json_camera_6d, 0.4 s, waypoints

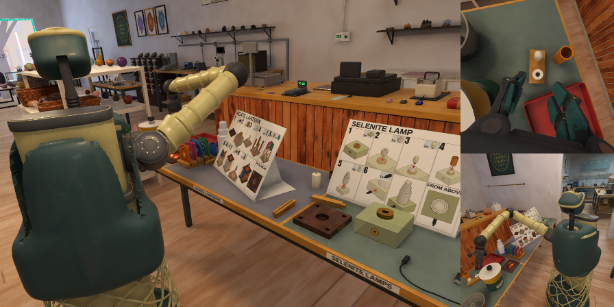R -321 -195 1871, 4 75 66, 99 -13 9, 52. Base. Camera 593, -7 -93 -35
{"arm": {"position": [-0.321, -0.195, 1.871], "rotation": [-0.150, -0.644, 0.750, 0.988, -0.125, 0.091], "gripper": 0.052}, "base": [0.000, 0.000, 0.000]}

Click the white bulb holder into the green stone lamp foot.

{"arm": {"position": [-0.318, -0.120, 1.939], "rotation": [-0.164, -0.641, 0.750, 0.986, -0.119, 0.114], "gripper": 0.052}, "base": [0.000, 0.000, 0.000]}
